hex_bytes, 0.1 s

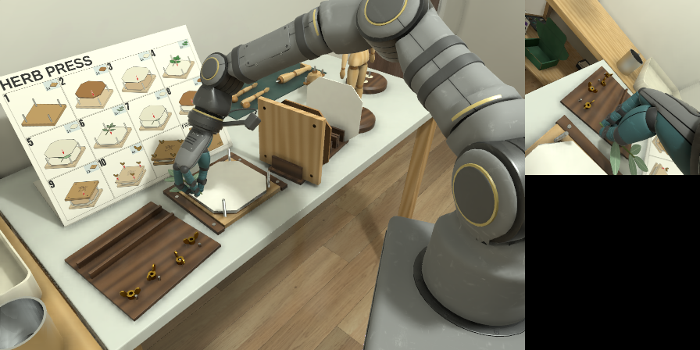R -136 504 610, 1 100 -1, -66 0 -75, 0, tips 13 32 105, 17 43 106, 3 43 105. Base. Camera 586, -2 61 79, 100 2 0

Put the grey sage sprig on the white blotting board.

82571A7E17F4819840FFF800800800800800800800800800800800800
